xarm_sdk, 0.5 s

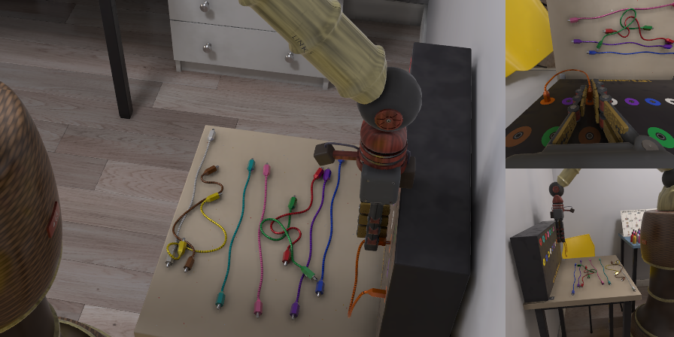R 727 -46 940, 2 0 -100, 7 100 0, 12. Camera 603 -798 1878, -5 68 -73, 100 7 -1
arm.set_servo_cartesian([726.9, -46.0, 939.7, -179.9, 1.4, 175.9])
arm.set_gripper_position(78)

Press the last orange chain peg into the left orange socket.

arm.set_servo_cartesian([742.5, -48.0, 943.2, -179.9, 1.7, 175.9])
arm.set_gripper_position(1)
